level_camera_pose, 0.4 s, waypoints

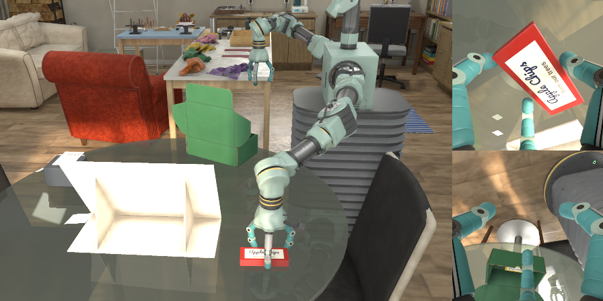R 142 541 1986, 0 100 0, 67 0 -74, 88, tips 0 -52 147, 45 26 147, -45 26 147. L 106 745 968, 0 100 0, -17 0 -99, 85, tips 0 53 147, 43 -25 147, -43 -25 147. Base. Camera 762, -1 41 91, 100 2 0
R535635746500600500567500426088t500500500i500500500m500500500 L526686492500600500483500401085t500500500i500500500m500500500 B500500500

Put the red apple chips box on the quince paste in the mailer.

R535635747500600500568500427089m499500500 L526686492500600500483500401075i494504500m507504500
